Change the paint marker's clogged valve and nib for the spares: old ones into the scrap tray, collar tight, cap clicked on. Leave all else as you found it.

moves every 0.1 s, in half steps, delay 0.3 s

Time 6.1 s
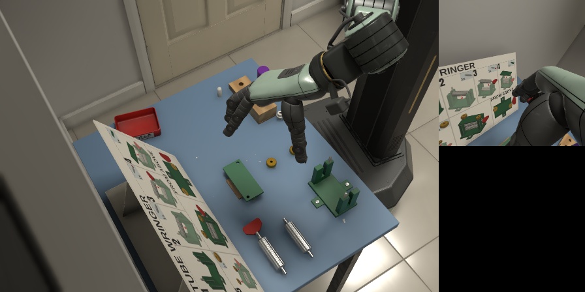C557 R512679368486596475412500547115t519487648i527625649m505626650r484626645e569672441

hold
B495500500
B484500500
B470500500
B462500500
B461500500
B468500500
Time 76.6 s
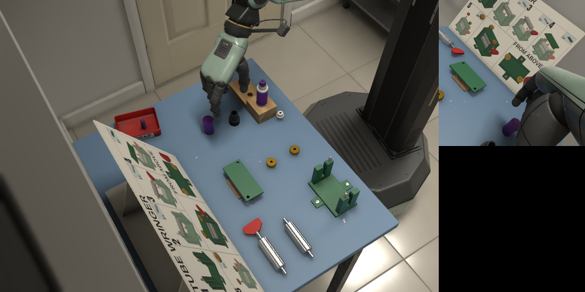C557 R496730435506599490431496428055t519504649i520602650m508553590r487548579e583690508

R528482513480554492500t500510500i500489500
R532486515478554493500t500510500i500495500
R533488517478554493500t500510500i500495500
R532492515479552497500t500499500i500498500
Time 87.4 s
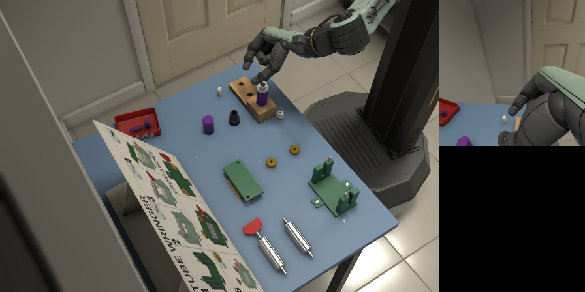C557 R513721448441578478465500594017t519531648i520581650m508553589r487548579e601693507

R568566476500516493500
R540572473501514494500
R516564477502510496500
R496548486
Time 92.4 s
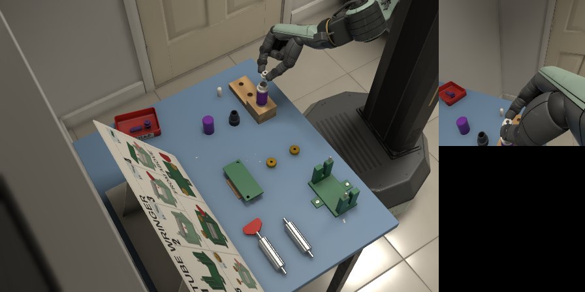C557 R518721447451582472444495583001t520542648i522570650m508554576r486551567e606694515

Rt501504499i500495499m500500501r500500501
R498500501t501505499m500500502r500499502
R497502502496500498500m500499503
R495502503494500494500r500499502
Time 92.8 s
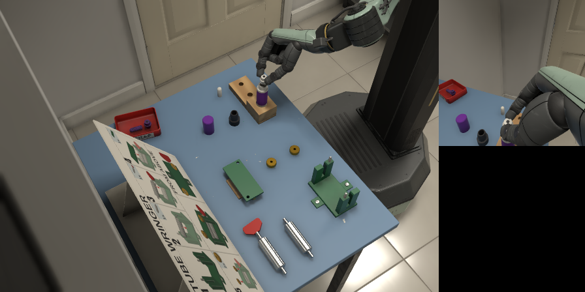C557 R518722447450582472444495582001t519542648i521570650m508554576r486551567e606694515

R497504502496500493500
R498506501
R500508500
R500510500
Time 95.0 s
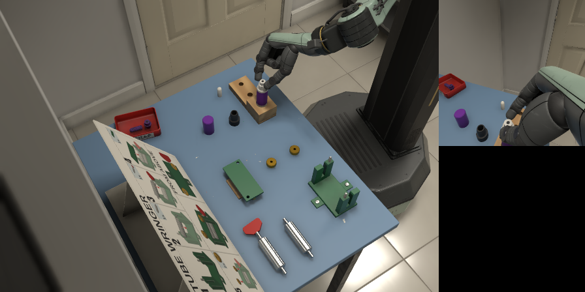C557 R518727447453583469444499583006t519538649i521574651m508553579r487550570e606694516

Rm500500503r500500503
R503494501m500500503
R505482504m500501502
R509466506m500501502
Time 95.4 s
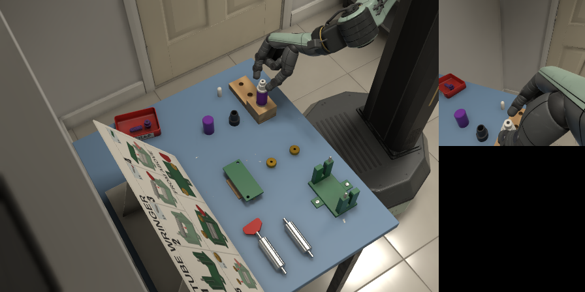C557 R518727447453583469444499583014t519532649i521580650m508551585r487549578e606694516

R513452508
R514448510m500501501
R513454508
R508470504
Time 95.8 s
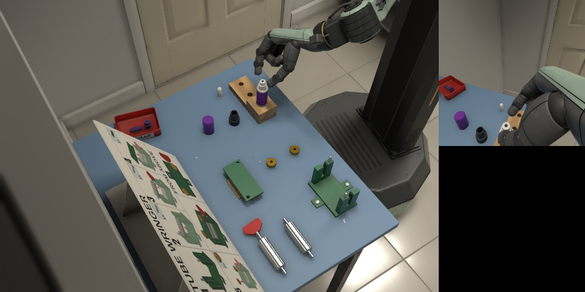C557 R519722448453583469444499583015t519532649i521580650m508551588r487549579e606694516

R501488502
hold
R500500500
hold
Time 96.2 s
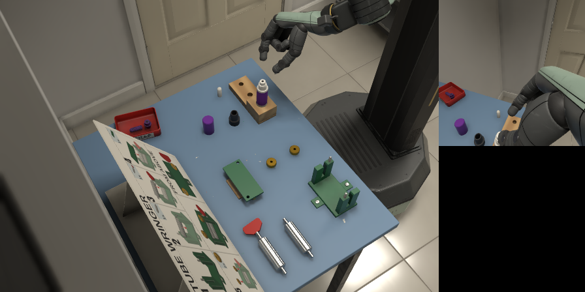C557 R521713450454583469444499583015t519532649i521580650m508552589r487549579e607694517

Rt500499500i500502501m500500501
Rt500490502i500512502m499501511
Rt500474503i503527503m497517541
Rt501466500i507536499m498549555
Rt501467496m500562543
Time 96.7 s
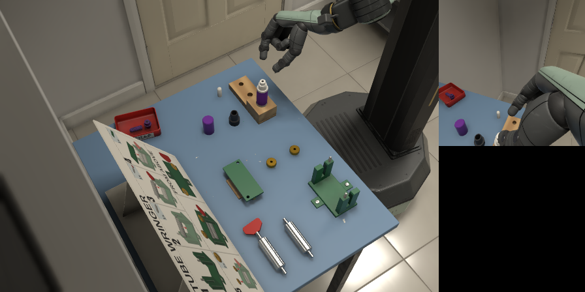C557 R521712450453583469444499583015t519532649i521581650m508552589r487549579e607694516

Ri507517497m503554517
Rm502529502
Rm501512499
hold
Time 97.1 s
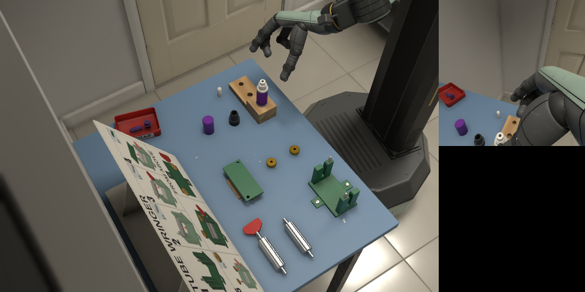C557 R521713450453583469444499583091t520497650i527618651m506597648r487549579e607694516

hold
hold
hold
hold
hold
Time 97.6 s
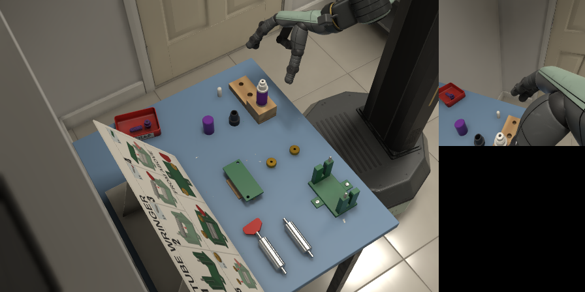C557 R521713450453583469444499583115t520487647i531625649m508626650r487549579e607694516

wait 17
R497500499500498500500t500502501i500499501m500499501
R488502493502492499500t499509501i500493501m500496500
R479504487502482496500t500513501i500489501m500492500
R470508484506472494500t500513500i500489500m500490500
R461508481507462493500t500511500i500490500m500490500
R457508478509452492500t500510500i500490500m500490500
R457510478512446492500t500510500i500490500m500489500
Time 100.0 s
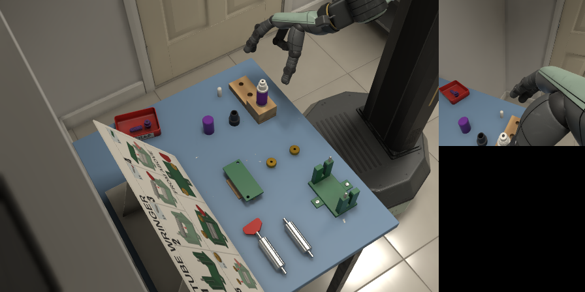C557 R518713448459584466436499576100t520498649i531615650m508619650r487549579e606694516

R458510480513446494500t500511500i500490500m500489500
R459510479513446494500t500511500i500490500m500489500
R462510480514444496500t500510500i500489500m500490500
R462510480513442498500t500507500i500495500m500490500
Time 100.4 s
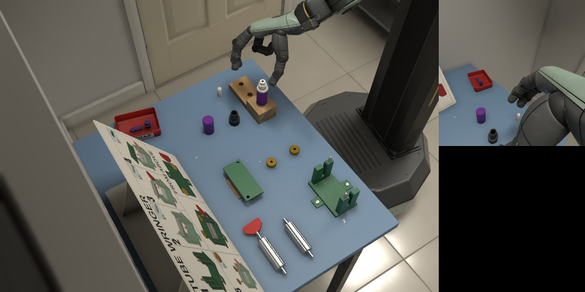C557 R511716443476589462415499552077t520510649i530604650m508607650r487549579e604694516

R465514480513444498500t500501500i500495500m500495500
R466514482514444500500t500502500i500497500m500495500
R466516482516444502500t500501500m500499500
R467520483515444504500t500506499i500496499m500497499r500500498
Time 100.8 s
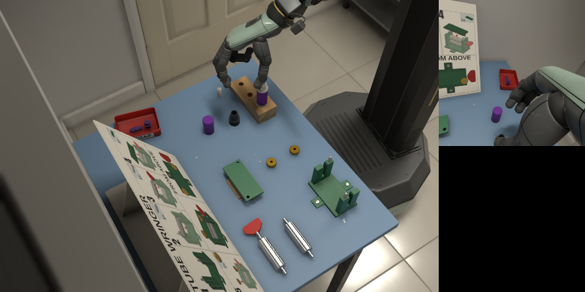C557 R502719438497594467400499506050t520523649i530592650m508592650r487549579e596693511

R471524486513444506500t500501500i500499500m500498500r500500501
R479528490512444507500t500502500i500498500m500498500r500500501
R489534498513444508500t500498500i500501500
R499538506512444511500t500499500
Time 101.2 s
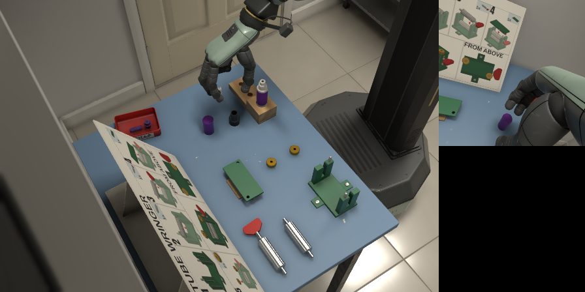C557 R496723435507597478405500469045t520524648i530588650m508590650r487549579e588691508

R512540514509446511500
R519538518509448511500
R522536519507454510500
R520536515506462508500
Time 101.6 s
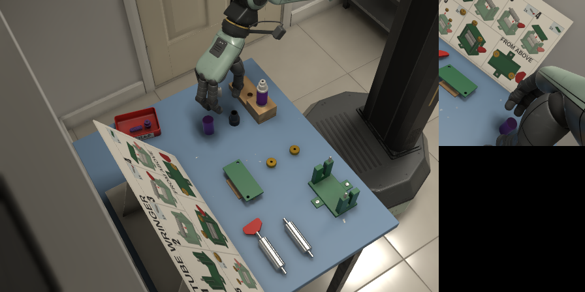C557 R494731435507600493431500428044t519525648i531588650m508588650r487549580e581689507

R514534510503476505500
R506528506501488502500m500501500
R501516502
hold
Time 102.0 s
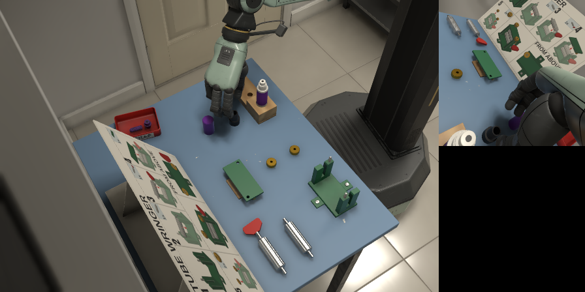C557 R498740439501600500458500409044t519525648i531588650m508588650r487549580e582689508

hold
hold
R502514499t500503500i500498500m500497500
R502532499i500499500m500499500
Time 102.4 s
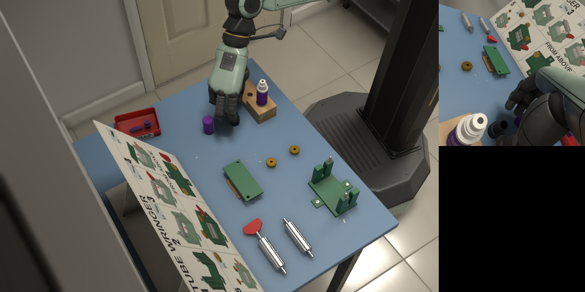C557 R498743439500600500461500408045t519524648i531588650m508589650r487549580e582689508

R502540499t500506499i500498500m500497499r500500497
R502538499t500501500m500498500r500499500
R502532499t500501500
R503524501t500498501m500500501r500500502
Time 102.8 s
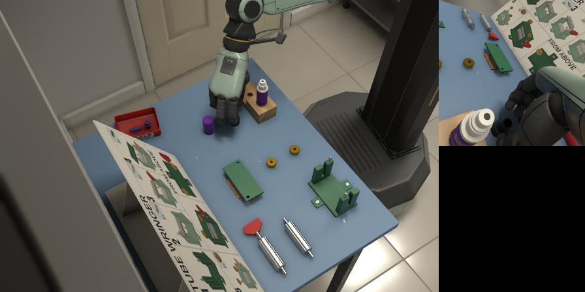C557 R499747439501600500461500408041t520527648i530587650m508587650r487549580e582689508

R503514501t500501500m500499500
Rt500499500m501500500
Rt500499500
hold
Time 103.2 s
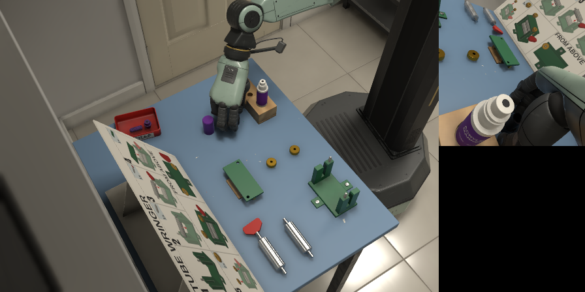C557 R499754439501600500461500408039t519528649i530585650m508585650r487548580e582689508

Rt500501500m500498500
Rt500504500i500496500m499495500
hold
Rt500504500i500496500m500495500
Rt500503500i500496500m500495500
Rt500503500i500496500m500495500
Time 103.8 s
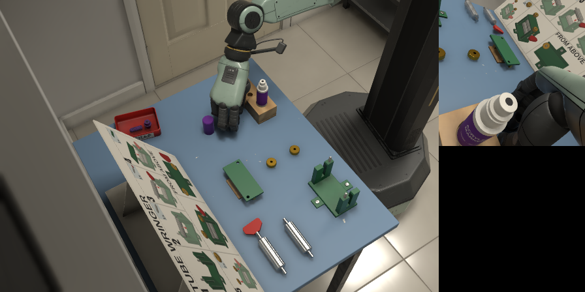C557 R499754439500600500461500408034t520530648i530583650m508582650r487548580e582690508

Rt500503500i500496500m500495500
Rt500499500i500496500m500499500
Ri500496500
Ri500496500
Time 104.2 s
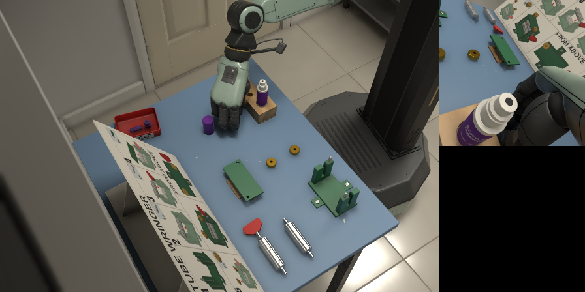C557 R499754439500600500461500408025t520533649i530578650m508576650r487548580e582690508

Ri500496500
Ri500496500
Rt500505499i500499499m500498499r500500499
Rt501512498i499497499m500495498r500500497
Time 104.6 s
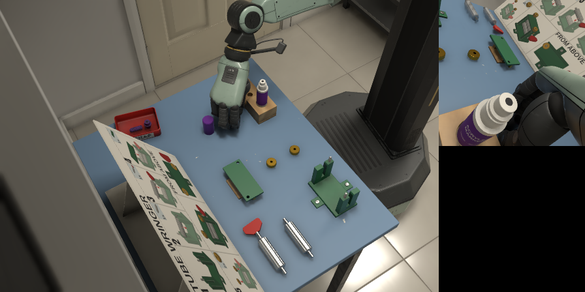C557 R499754439500600500461500408024t520531649i531573650m508576650r487548580e582690508

Rm500495498r500500496
Rt501512497i499495498m500494498r500500496
Rt501513496i499493497m500493497r500500497
Rt501514496i499492497r500500497
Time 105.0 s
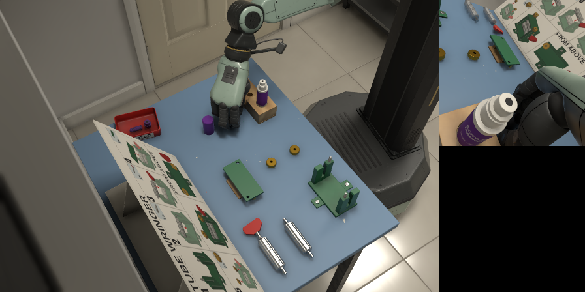C557 R499754439500600500461500408021t520534648i531573650m508575649r487549578e582690508

Rr500500497
R500496500i499493498r500501497
R499480498501498502500r500501497
R499464498501494502500
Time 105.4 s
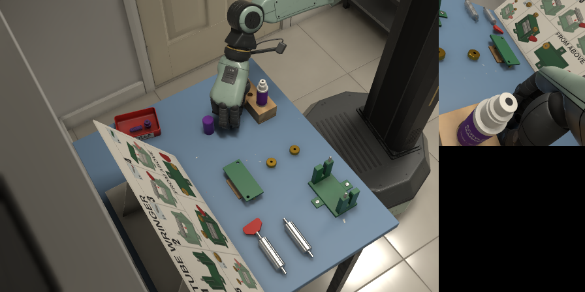C557 R499754439500600500461500408020t520535648i531573649m508574649r487549574e582690508

R497448495501482502500r500501497
R494438492501470504500
R499434491502460506500t501516496i499492498m499492497r500501498
R507436496502452506500t502518495i498491497m499491497r500501499
